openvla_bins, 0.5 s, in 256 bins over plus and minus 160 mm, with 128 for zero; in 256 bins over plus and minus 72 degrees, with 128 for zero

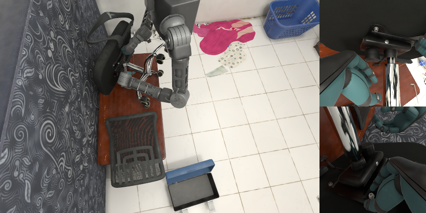R -263 -421 1373, -69 -14 71, -37 91 -18, 11, tips 15 28 125, 15 65 126, 7 43 74, -10 40 66. L -201 -240 1331, 52 -33 78, 83 -3 -56, 22, tips 15 -29 124, 21 -66 126, 4 -66 125, -12 -66 122. Base. Camera 1839, 1 -34 -94

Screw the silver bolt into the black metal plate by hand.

125 129 128 178 148 126 28 128 128 128 128 128 128 128 128 128 128 128 128 128 128 128 128 128 128 59 128 128 128 128 128 128 128 128 128 128 128 128 128 128 128
